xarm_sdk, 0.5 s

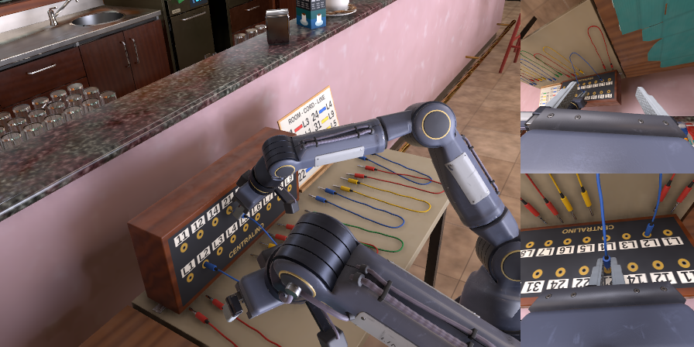R 614 21 175, 57 0 -82, 0 100 0, 12. L 311 331 326, 53 -28 -80, 47 88 0, 110. Base. Camera 3 719 832, 53 -68 -51, -81 -57 -8
right.set_servo_cartesian([614.3, 20.6, 175.5, -179.8, 34.5, 180.0])
right.set_gripper_position(96)
left.set_servo_cartesian([311.5, 331.5, 326.4, -179.7, 37.0, 152.4])
left.set_gripper_position(850)
base.move(0.0, 0.0, 0.0)

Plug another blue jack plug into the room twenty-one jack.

right.set_servo_cartesian([629.5, 19.6, 175.5, -179.8, 34.8, 179.9])
right.set_gripper_position(1)
left.set_servo_cartesian([310.8, 331.3, 326.7, -179.7, 37.0, 152.4])
base.move(-0.1, 0.0, 0.0)
